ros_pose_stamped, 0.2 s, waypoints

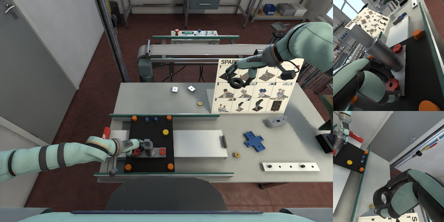R 460 -250 341, 0 0 -100, 50 87 0, 38, tips 13 13 104, 18 63 105, 3 64 105. L 292 128 90, 1 -6 -100, -62 78 -5, 24, tips 13 -21 104, 20 -57 105, 5 -58 105. Base. Head 0 54. Camera 76 0 717, 57 0 -82, 0 -100 0
right_pose: {position: {x: 0.4596, y: -0.2502, z: 0.3413}, orientation: {x: 0.257, y: 0.966, z: -0.001, w: 0.000}}
right_gripper: {position: 0.0382}
right_thumb: {thumb_x: 0.0128, thumb_y: 0.0129, thumb_z: 0.1044}
right_index: {index_x: 0.0180, index_y: 0.0633, index_z: 0.1053}
right_middle: {middle_x: 0.0034, middle_y: 0.0642, middle_z: 0.1050}
left_pose: {position: {x: 0.2919, y: 0.1285, z: 0.0903}, orientation: {x: 0.328, y: -0.944, z: 0.029, w: 0.007}}
left_gripper: {position: 0.0241}
left_thumb: {thumb_x: 0.0131, thumb_y: -0.0209, thumb_z: 0.1042}
left_index: {index_x: 0.0205, index_y: -0.0574, index_z: 0.1052}
left_middle: {middle_x: 0.0046, middle_y: -0.0578, middle_z: 0.1053}
base: {forward: 0.0000, left: 0.0000, turn_left: 0.000}
head: {pan: 0.001, tilt: 0.948}

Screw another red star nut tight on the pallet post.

right_pose: {position: {x: 0.4589, y: -0.2510, z: 0.3414}, orientation: {x: 0.260, y: 0.966, z: -0.002, w: 0.000}}
right_gripper: {position: 0.0245}
right_thumb: {thumb_x: 0.0141, thumb_y: 0.0299, thumb_z: 0.1014}
right_index: {index_x: 0.0168, index_y: 0.0528, index_z: 0.1033}
right_middle: {middle_x: 0.0045, middle_y: 0.0577, middle_z: 0.1033}
left_pose: {position: {x: 0.2919, y: 0.1285, z: 0.0903}, orientation: {x: 0.372, y: -0.928, z: 0.031, w: 0.012}}
left_gripper: {position: 0.0296}
left_thumb: {thumb_x: 0.0126, thumb_y: -0.0176, thumb_z: 0.1043}
left_index: {index_x: 0.0207, index_y: -0.0602, index_z: 0.1052}
left_middle: {middle_x: 0.0045, middle_y: -0.0611, middle_z: 0.1053}
